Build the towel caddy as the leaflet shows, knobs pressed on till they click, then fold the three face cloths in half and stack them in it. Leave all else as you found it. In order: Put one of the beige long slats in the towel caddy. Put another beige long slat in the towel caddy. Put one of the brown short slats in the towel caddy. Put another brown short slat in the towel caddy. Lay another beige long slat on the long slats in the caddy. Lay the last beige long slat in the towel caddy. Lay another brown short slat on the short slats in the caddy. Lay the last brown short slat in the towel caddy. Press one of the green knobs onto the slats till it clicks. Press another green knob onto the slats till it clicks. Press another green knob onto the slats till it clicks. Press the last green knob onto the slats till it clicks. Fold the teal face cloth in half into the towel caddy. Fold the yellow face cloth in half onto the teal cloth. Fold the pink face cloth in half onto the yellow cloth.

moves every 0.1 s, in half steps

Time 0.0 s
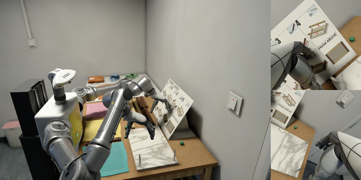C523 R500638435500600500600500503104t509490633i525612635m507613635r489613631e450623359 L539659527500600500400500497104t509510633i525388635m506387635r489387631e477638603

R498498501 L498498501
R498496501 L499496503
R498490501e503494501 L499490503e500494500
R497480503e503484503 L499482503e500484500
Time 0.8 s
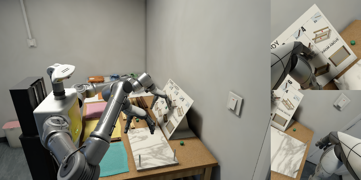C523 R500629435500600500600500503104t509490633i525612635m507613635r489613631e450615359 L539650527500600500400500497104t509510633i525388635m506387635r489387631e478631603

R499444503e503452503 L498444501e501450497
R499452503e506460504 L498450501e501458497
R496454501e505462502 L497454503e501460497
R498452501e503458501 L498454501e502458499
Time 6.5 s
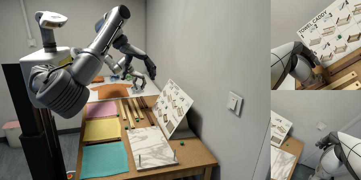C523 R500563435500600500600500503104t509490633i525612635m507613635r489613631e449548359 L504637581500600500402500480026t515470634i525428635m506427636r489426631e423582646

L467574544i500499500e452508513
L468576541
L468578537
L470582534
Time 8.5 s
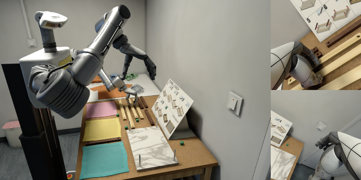C523 R500563436500600500600500503104t509490633i525612635m507613635r489613631e449548359 L490678598500600500402500480028t515471634i525427635m506427636r489426631e402594648

hold
hold
L499508498
L499516498
L499522498
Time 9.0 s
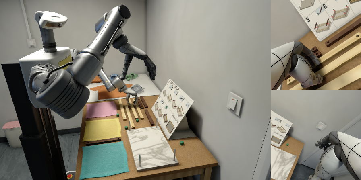C523 R500563435500600500600500503104t509490633i525612635m507613635r489613631e449548359 L490680598500600500402500480028t515471634i525427635m506427636r489426631e402596648

L499524498
L497524499
L497524499
L499520498
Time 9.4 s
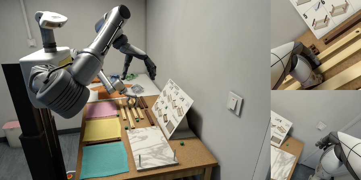C523 R500563436500600500600500503104t509490633i525612635m507613635r489613631e449548359 L490684598500600500402500480028t515471634i525427635m506427636r489426631e402600646

L499514498
L498510501m500497500
hold
Lm500495501
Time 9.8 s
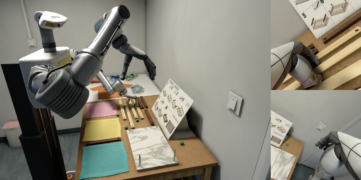C523 R499563435500600500600500503104t509490633i525612635m507613635r489613631e450548359 L490686598501600500402501480027t515471634i525427635m506430634r489426631e402602646

L498506501499500503500m501494502
Lm501493503
hold
Lt500499500i500501500m500496502r500502500
Lt501496500i500504500m500501502r500505500
Lr500505500
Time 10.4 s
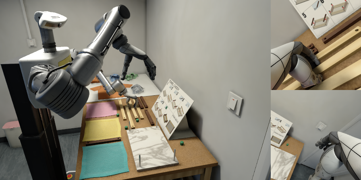C523 R500563435500600500600500503104t509490633i525612635m507613635r489613631e450548359 L490686598501600500402501480025t515470634i525428635m506431634r489428631e402602646

Lt501496500i500505500m500502501r500505500
Lt500501500i500505500m500496501r500505500
Li500505500r500505500
Lt501494498i499502499m500500501r500501500
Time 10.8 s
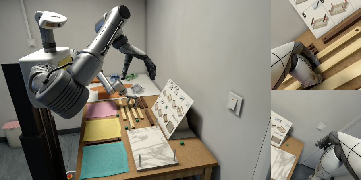C523 R500563435500600500600500503104t509490633i525612635m507613635r489613631e450548359 L490686598501600500402501480022t515471634i525433636m506432634r489433632e402602646

Lt502481495i499506498m500503500r500502499
Lt503471491i498511496m500506499r500503499
Lt503471490i498514495m500506498
Lt503472490m500507497
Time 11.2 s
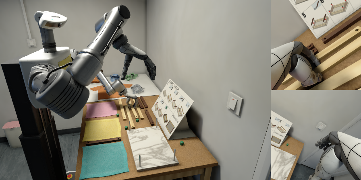C523 R500563435500600500600500503104t509490633i525612635m507613635r489613631e450548359 L490686598501600500402501480019t516468634i524433635m506433634r489433632e402602646

Lt503473490i498515494r500505498
Lt503473490
Lt503473490
Lt502472490r500504499
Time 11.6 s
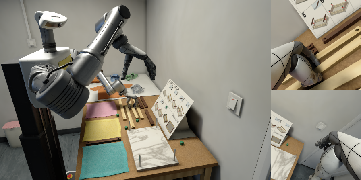C523 R500563435500600500600500503104t509490633i525612635m507613635r489613631e450548359 L490686598501600500402501480019t516468634i524433635m506433634r489434631e402602646

Lt502472490m500506498
L497496499t502472490
L497488499t502472490
L498474501t502473490i499515495m499507498
L496462501t502473490e508468510
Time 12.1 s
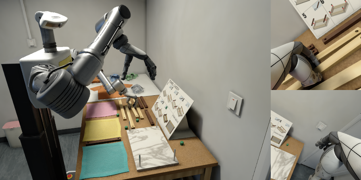C523 R500563436500600500600500503104t509490633i525612635m507613635r489613631e450548359 L490684598500600500402500480019t516468634i524433635m506433635r489434632e402600646

L496456499t502473490
L496456499t502473490
L497464499t502473490r500505498
L497474499t502473490
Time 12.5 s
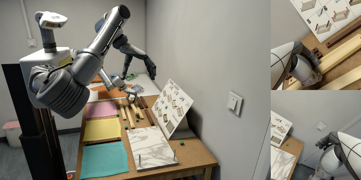C523 R500563435500600500600500503104t509490633i525612635m507613635r489613631e450548359 L489677598500600500402500480019t516468634i525433635m506433635r489434632e403593648

L497486499t502473490
Lt502473490
Lt501473490m500508497r500504499
Lt501473490
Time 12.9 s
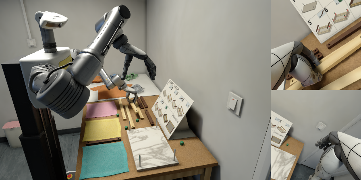C523 R500563436500600500600500503104t509490633i525612635m507613635r489613631e450548359 L489675598500600500402500480019t516468634i525433635m506433635r489434631e403592649

L499496498t501473490
L498488494t501473490
L499478490t501473490
L499466485t501473490
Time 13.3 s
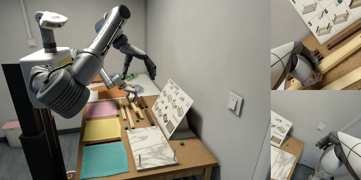C523 R500563436500600500600500503104t509490633i525612635m507613635r489613631e450548359 L489673597500600500402500480019t516468634i525433635m506433635r489434631e403591649

L500458481t501473490
L500450477t501473490
L500446470t501473490
L499442460t501473490e530486496
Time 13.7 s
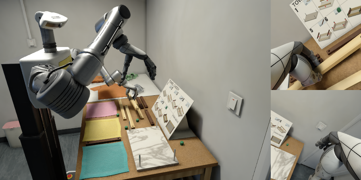C523 R500563436500600500600500503104t509490633i525612635m507613635r489613631e450548359 L490663592500600500402500480019t516468634i525433635m506433635r489434631e405588649

L500444447t501473490
L501454430t501473490
L502468415t500473490
L502482408503502501500t500473490m500508496
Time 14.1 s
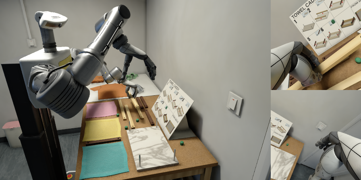C523 R500563435500600500600500503104t509490633i525612635m507613635r489613631e450548359 L490654579500600500402500480019t516468634i525433635m506433635r489434631e414592647

L501492406t500473490e575570455
L503498406500502500500t500473490e574570446
L503500406500502500500t500473491e574568440
L501500406t500473491e574566432
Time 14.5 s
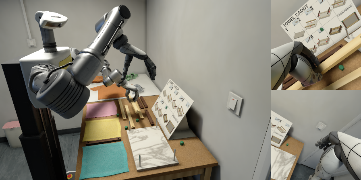C523 R500563435500600500600500503104t509490633i525612635m507613635r489613631e450548359 L491654560500600501402500481019t516468634i525433635m506433635r489434631e429607636

L501498406502502499500t500473491e574558427
L503498406t500473490e572552422
L503498406500502500500t500473490e568548417
L501498406500502500500t500473490e563542414
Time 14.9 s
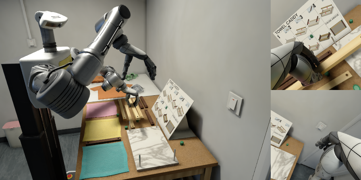C523 R500563435500600500600500503104t509490633i525612635m507613635r489613631e449547359 L491654543500600502402501482019t516468634i525433635m506433635r489434631e443618620

L499498407500502500500t500473490e558536412
L502498408500502500500t500473490e555530411
L502500408t500473490e550526408
L502500408499502498500t499473490e544522408
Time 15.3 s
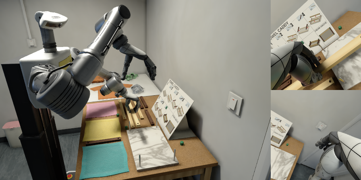C523 R500563435500600500600500503104t509490633i525612635m507613635r489613631e449548359 L492654521500600502401500483019t516468634i525433635m506433635r489434631e455625601

L502498408499502498500t499473490e540516408
L502498410t499473490e536512409
L501498413500502500500t499473490e533506412
L499498420t499473490e534494420
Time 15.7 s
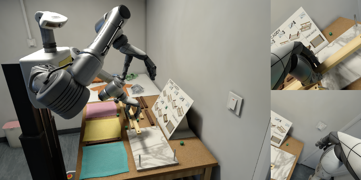C523 R500563435500600500600500503104t509490633i525612635m507613635r489613631e449548359 L493654502501600503401501484019t516468634i525433635m506433635r489434631e462628581

L500498428500502500500t499473490e534484433
L502498438499502498500t499473490i499514495e529482443
L500498447499502498500t499473490e522486448
L499500456t499473490i498514495e514492455
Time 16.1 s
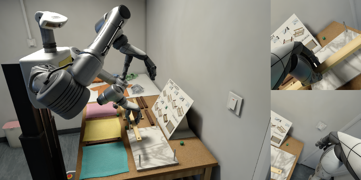C523 R500563435500600500600500503104t509490633i525612635m507613635r489613631e450548359 L493654488501600503401502485019t516468634i525433635m506433635r489434632e468625569

L499502460500502500500t499473490
L498504465t499473490r500505498
L499506468t499473490
L500508470t499473490e512486475
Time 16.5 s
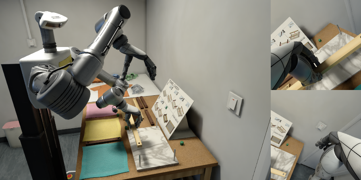C523 R500563435500600500600500503104t509490633i525612635m507613635r489613631e450548359 L494655480501600504401501486019t516468634i524433635m506433635r489435631e469625561

L498512471t499473490r500504499e522472478
L500514475t498473490e525466481
L499516479t498473490e522468484
L499512485t498473490e517472488
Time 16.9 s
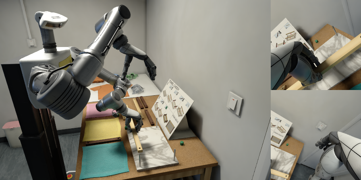C523 R500563435500600500600500503104t509490633i525612635m507613635r489613631e450548359 L494659474501600504401502486019t516468634i524433635m506433635r488434631e473619557

L497508491t498473490e512480492
L497504497t498473490e507488495
Lt498473490
Lt498474490
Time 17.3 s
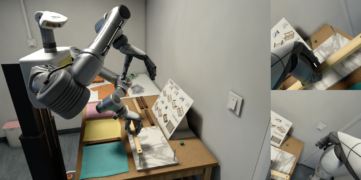C523 R500563435500600500600500503104t509490633i525612635m507613635r489613631e450547359 L494660473501600503401502486019t516468634i524433635m506433635r488434631e475616556

Lt498474490
Lt498474490
Lt498474490
Lt498474490
L498498505t498474490
Lt497474490
